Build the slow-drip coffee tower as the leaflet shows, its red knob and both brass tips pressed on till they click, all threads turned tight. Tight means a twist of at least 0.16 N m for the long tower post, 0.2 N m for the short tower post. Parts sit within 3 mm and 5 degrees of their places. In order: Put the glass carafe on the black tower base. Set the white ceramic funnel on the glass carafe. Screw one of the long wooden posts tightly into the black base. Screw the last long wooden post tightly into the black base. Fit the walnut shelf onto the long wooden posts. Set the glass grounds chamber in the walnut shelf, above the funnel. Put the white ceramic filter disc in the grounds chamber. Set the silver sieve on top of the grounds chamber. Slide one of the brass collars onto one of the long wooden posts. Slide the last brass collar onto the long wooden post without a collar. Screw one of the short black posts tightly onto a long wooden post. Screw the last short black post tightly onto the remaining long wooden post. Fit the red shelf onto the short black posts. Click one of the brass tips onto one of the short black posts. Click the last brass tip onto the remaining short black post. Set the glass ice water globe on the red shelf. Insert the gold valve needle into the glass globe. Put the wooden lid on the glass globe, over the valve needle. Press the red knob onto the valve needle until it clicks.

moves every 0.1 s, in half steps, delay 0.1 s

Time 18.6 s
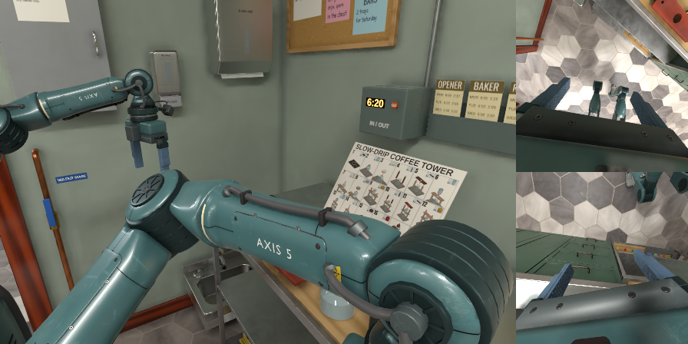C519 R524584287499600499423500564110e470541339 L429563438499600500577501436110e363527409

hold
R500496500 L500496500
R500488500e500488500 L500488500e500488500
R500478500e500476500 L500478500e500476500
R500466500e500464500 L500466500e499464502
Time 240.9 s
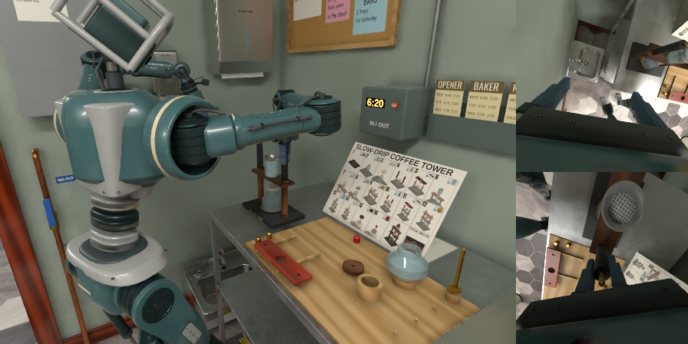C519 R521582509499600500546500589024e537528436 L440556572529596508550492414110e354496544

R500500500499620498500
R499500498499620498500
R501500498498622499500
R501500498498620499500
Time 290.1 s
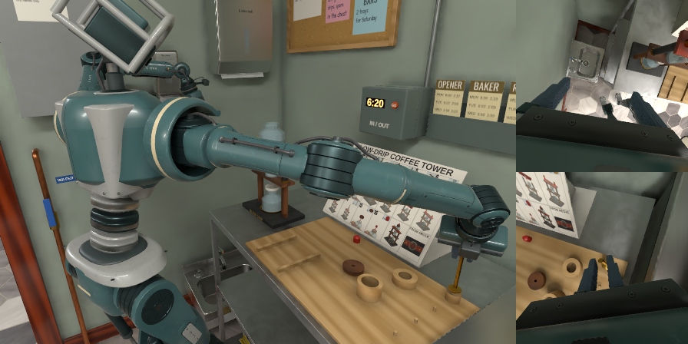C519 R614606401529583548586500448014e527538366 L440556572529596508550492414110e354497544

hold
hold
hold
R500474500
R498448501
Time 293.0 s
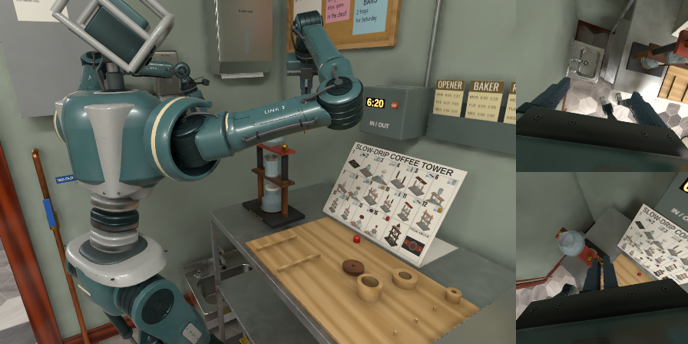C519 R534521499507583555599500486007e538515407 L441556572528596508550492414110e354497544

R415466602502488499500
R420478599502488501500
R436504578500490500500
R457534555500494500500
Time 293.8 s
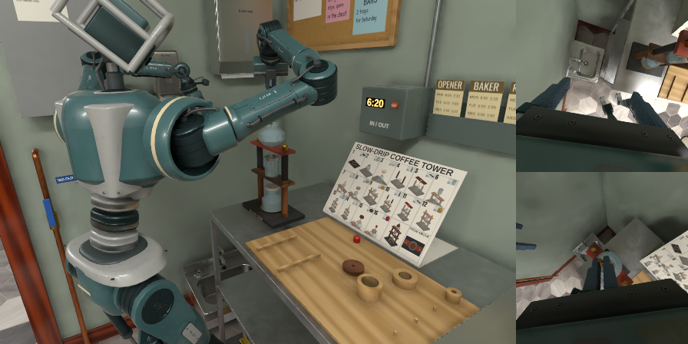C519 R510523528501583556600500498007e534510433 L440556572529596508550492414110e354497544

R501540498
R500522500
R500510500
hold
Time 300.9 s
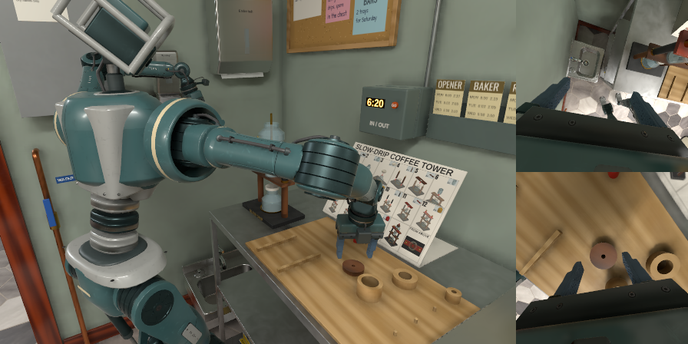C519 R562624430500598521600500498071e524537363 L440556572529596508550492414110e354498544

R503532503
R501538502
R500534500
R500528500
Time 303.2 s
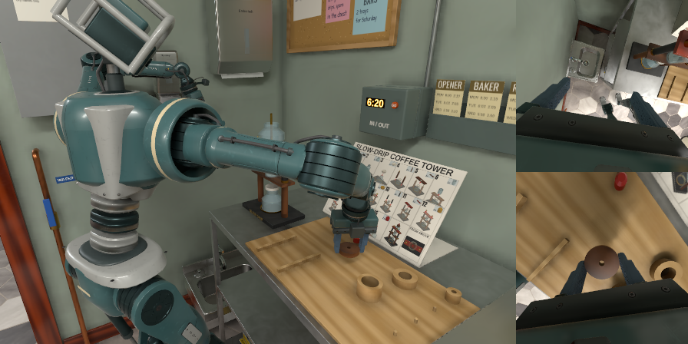C519 R559621437501598521600499498057e526537365 L440556572529596508550492414110e354498544

R457400577
R456402579
R456402581e532492552
R455402583e535482563 Le500492500
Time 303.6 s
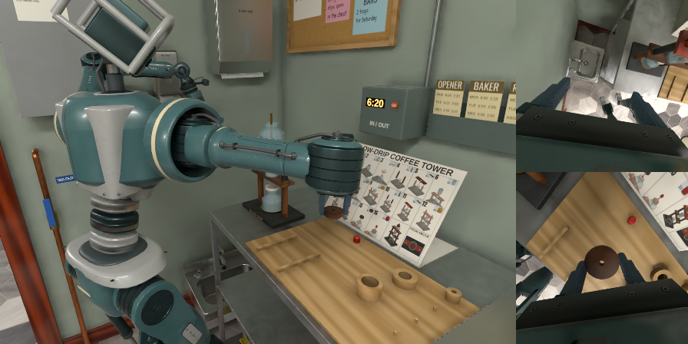C519 R550599453501598522600500498057e529537370 L440556572529596508550492414110e354498544

R455404583e535480571
R457406584e533478579
R455408585e530470591
R455406585e523460591
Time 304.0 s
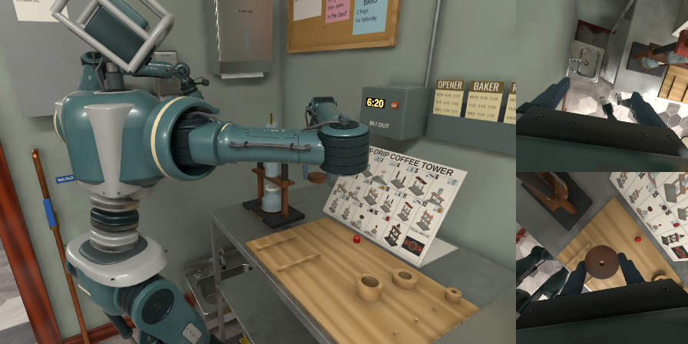C519 R541579471501598522600500498057e537533385 L440556572528596508550492414110e354497544

R453408585e516458595
R452410587
R454410589
R454412589
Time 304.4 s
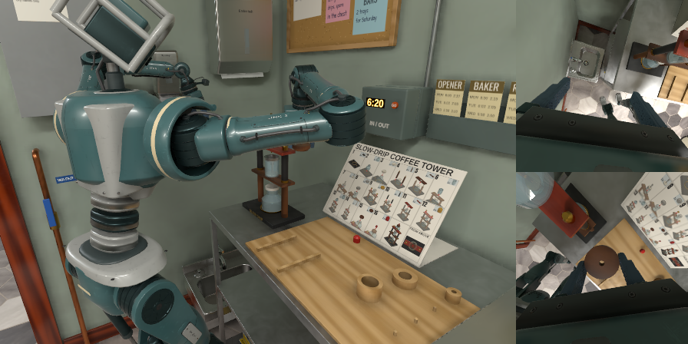C519 R531559489500598522600500498057e540524406 L440556572529596508550492414110e354497544

R451414591
R451416592502500499500
R450420594
R451430592
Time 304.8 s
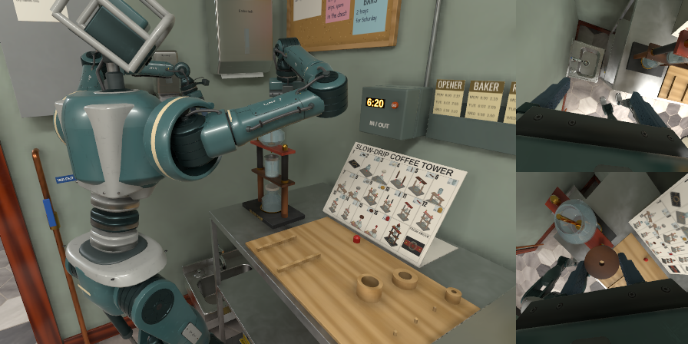C519 R521541509500598522600500498057e536514429 L441556572528596508550492414110e354497544

R456452579
R465478563
R482508537
R494528515
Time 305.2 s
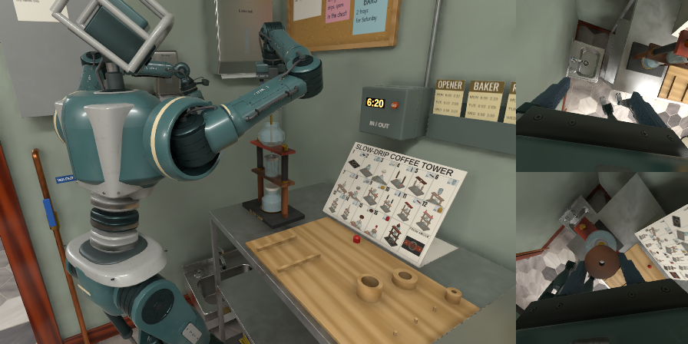C519 R512530524501598522600500498057e526506447 L440556572529596508550492414110e354497544

R499530504
R500520500
hold
R500504500
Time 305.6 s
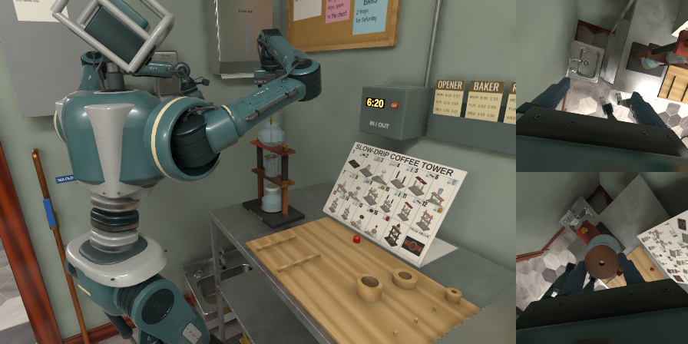C519 R510535528501597522600500498057e527508448 L441556572529596508550492414110e354497544

hold
hold
hold
R500502500
R502506501499500502500
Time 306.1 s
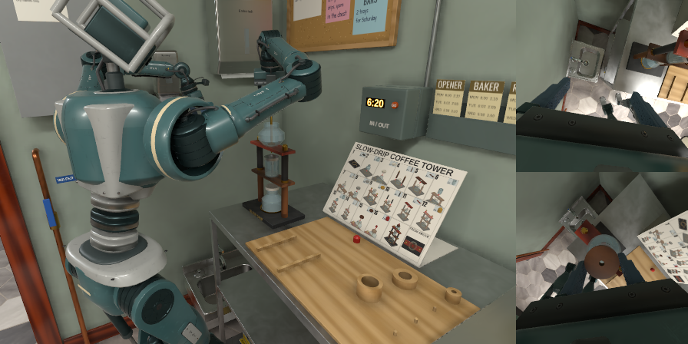C519 R510536528501597522600500498057e527509448 L440556572529596508550492414110e354497544

R502510501
R502512501
R500512500e501498498
R500510500
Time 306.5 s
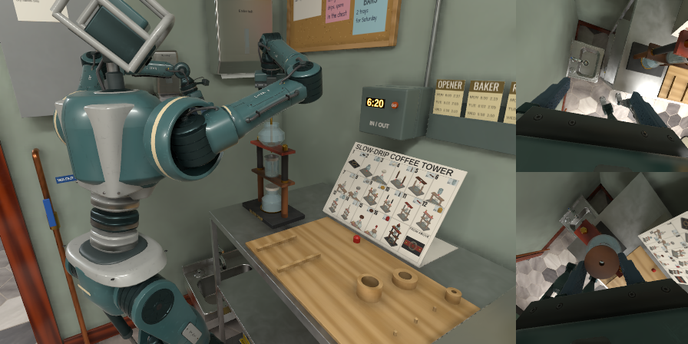C519 R511538528500598522600501498057e527510448 L440556572529596508550492414110e354497544

R500510500
R500512500
R500512500
R500510500
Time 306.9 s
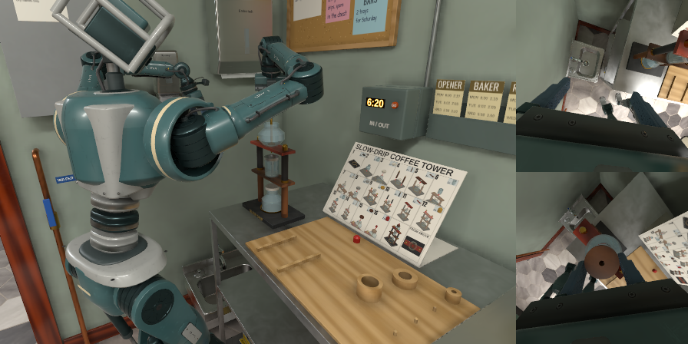C519 R511540528500598522600501498057e528510447 L441556572529596508550492414110e354497544

R500510500
R500510500
R500512500
R500512500
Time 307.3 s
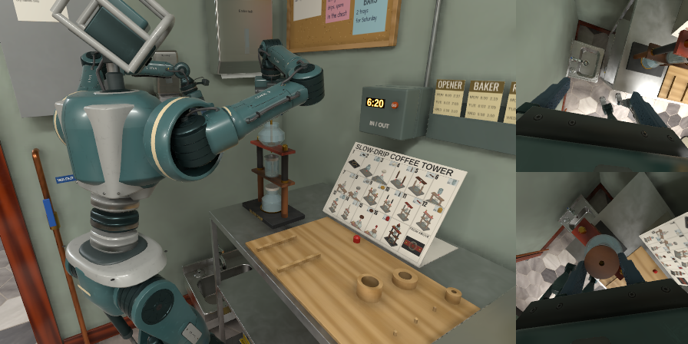C519 R511542528500598522600501498057e528511447 L440556572529596508550492414110e354497544

R500510500
R500510500
R500510500
R500510500
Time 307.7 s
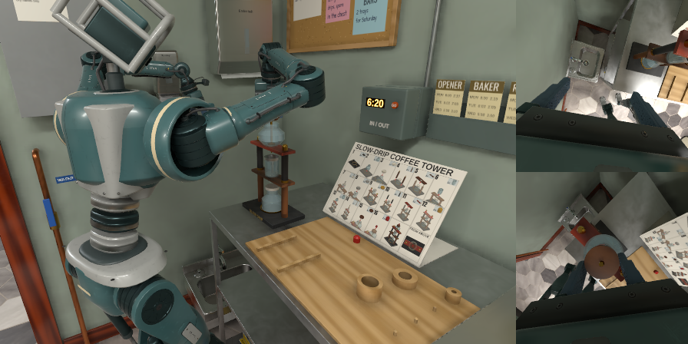C519 R511545528500598522600501498057e529512446 L440556572529596508550492414110e354497544

R500510500
R500512500
R500512500
R500510500
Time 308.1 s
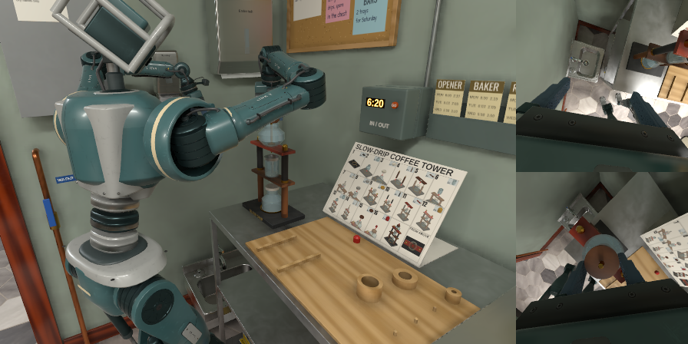C519 R511547528500598522600501498057e529513446 L440556572529596508550492414110e354497544

R500510500
R500512500
R500512500
R500510500
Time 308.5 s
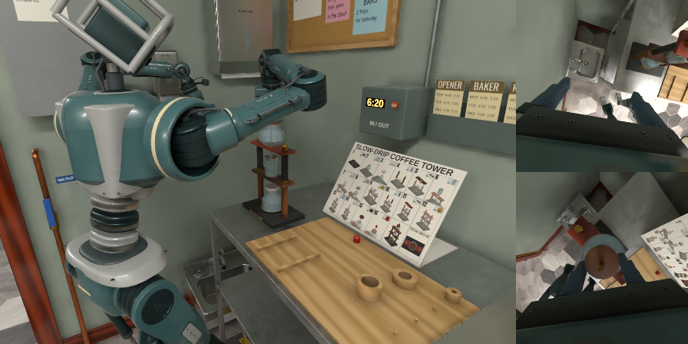C519 R511549528500597522600500498057e530515446 L440556572529596508550492414110e354497544

R500512500
R500500500
hold
hold
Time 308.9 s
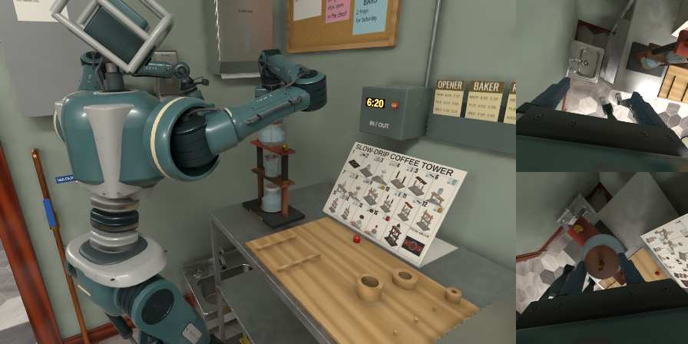C519 R511549528500597522600500498057e530515446 L440556572529596508550492414110e354497544

hold
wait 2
R500500500498500499513
hold
hold
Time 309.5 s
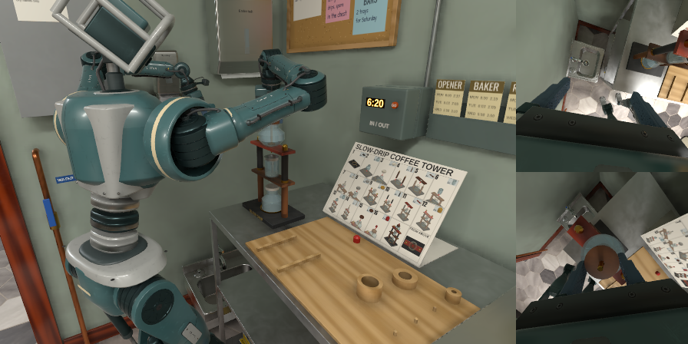C519 R511549528500598522600500498057e530515446 L440556572529596508550492414110e354497544

R500500500
R500490500
R500468500
R503446495
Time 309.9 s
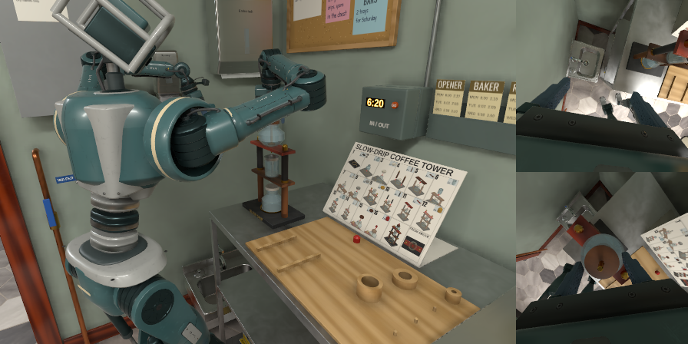C519 R511549528500598521600500498070e529514446 L441556572529596508550492414110e354497544

R515432483
R533440469500500500493
R556474451
R573512435500500500489
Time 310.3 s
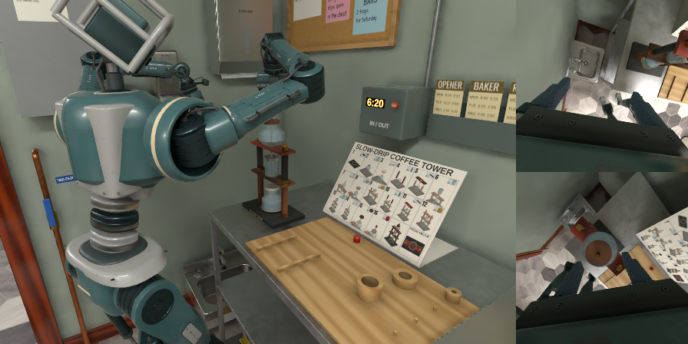C519 R514537525500598522600500498067e529509444 L440556572529596508550492414110e354497544

R582544426
R584564425500500500493
R581576428
R576582431498500499493
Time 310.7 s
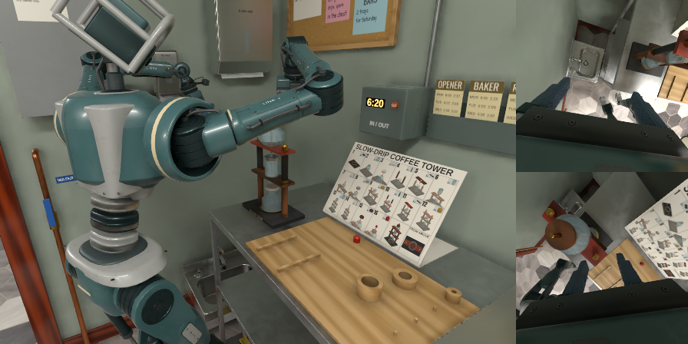C519 R528542512500598522600500498051e537516428 L441556572529596508550492414110e354497544

R574586433
R571588434500500500494e510540424
R571592436e504536429
R568594439e500532438
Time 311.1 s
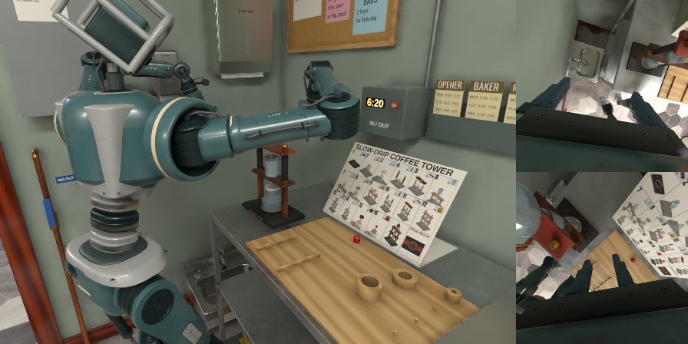C519 R544559497500598521600500498037e541526411 L440556572529596508550492414110e354497544

R565598441
R565600443
R563602442498500499500
R560604446
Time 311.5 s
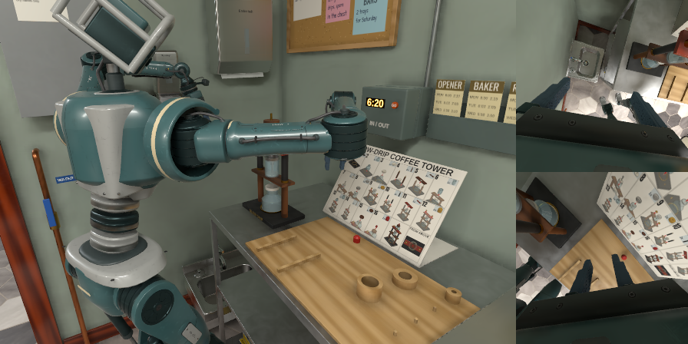C519 R560582482500598522600500498036e540533399 L440556572529596508550492414110e354497544

R557606449
R552608454
R541608463
R527598476
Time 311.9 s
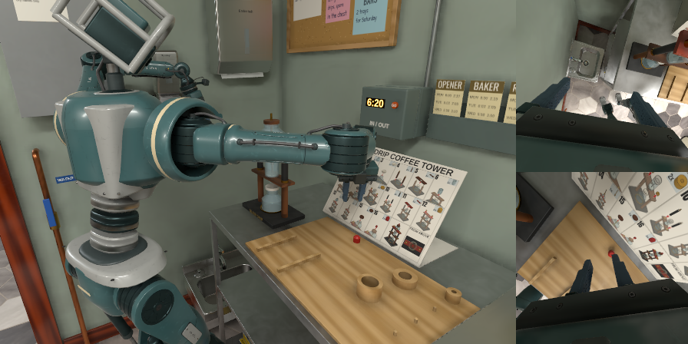C519 R572605471500598521600500498036e539540394 L440556572529596508550492414110e354497544

R513576489
R505550497
R500528500
R499514502
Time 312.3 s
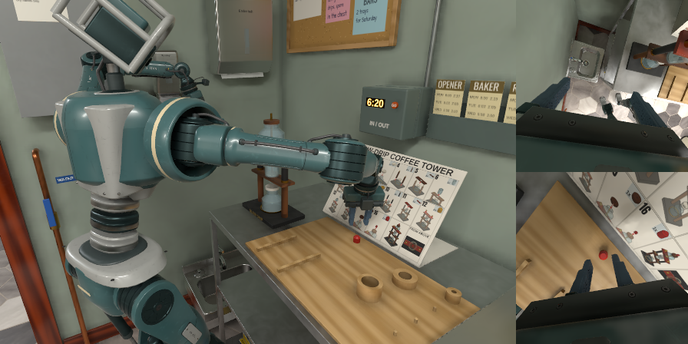C519 R576622468500598521600500498036e539544396 L441556572529596508550492414110e354497544

R500506500
R500502500
hold
hold
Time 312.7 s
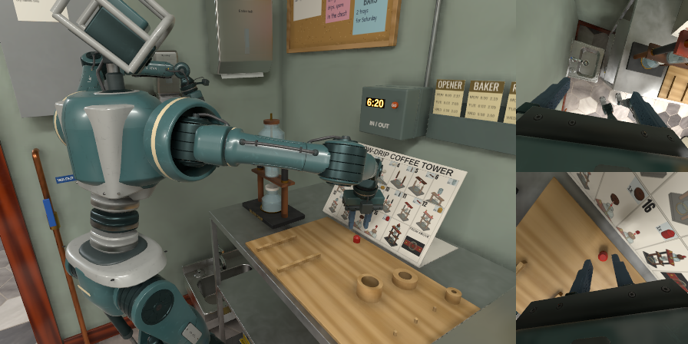C519 R576624468500598521600500498036e539545396 L440556572529596508550492414110e354497544

R500518500
R500538500
R501546498e501510513
R501542498e501508513
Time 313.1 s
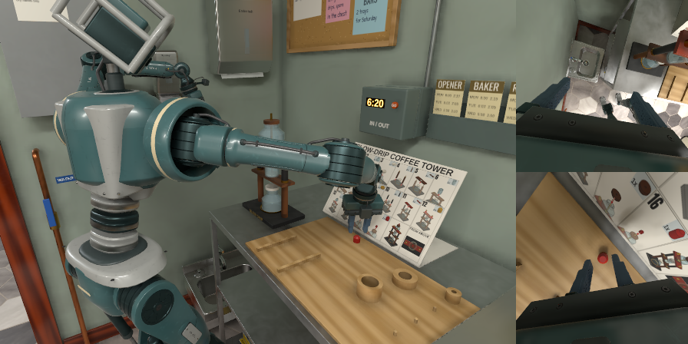C519 R576628468500598521600500498036e539547397 L440556572529596508550492414110e354497544

R500532500
R500526500
R502516501
R500508500
